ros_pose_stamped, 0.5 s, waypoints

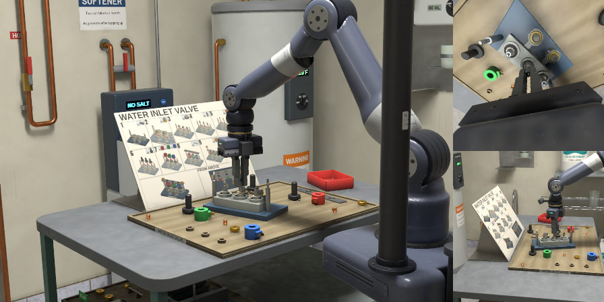R 515 195 96, 0 1 -100, 0 -100 -1, 10. Base. Camera -988 910 501, 90 -40 -19, -41 -91 -2
pose: {position: {x: 0.5145, y: 0.1949, z: 0.0956}, orientation: {x: -1.000, y: 0.000, z: 0.000, w: 0.003}}
gripper: {position: 0.0099}
base: {forward: 0.0000, left: 0.0000, turn_left: 0.000}

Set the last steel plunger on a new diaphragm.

pose: {position: {x: 0.5148, y: 0.1953, z: 0.0859}, orientation: {x: -1.000, y: 0.000, z: -0.001, w: 0.003}}
gripper: {position: 0.0069}
base: {forward: 0.0001, left: 0.0000, turn_left: 0.000}
